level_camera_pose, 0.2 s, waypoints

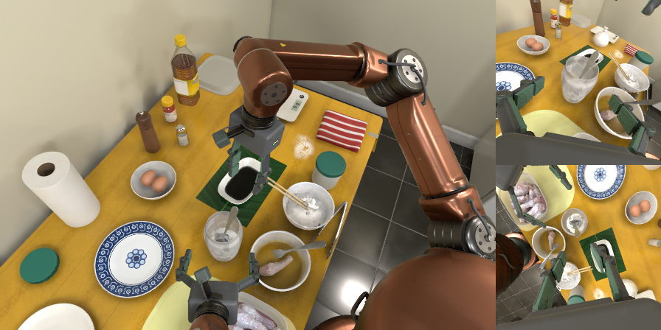R 21 637 396, -9 99 -10, -77 0 64, 60. L -35 778 262, 3 57 82, 100 1 -4, 138. Camera 928, 3 83 56, 100 -4 0
R505659349491599490423500564060 L491694315503557582600501496138

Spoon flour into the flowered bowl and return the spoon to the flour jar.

R505659349491599489423500564060 L491690308503557582600500496138
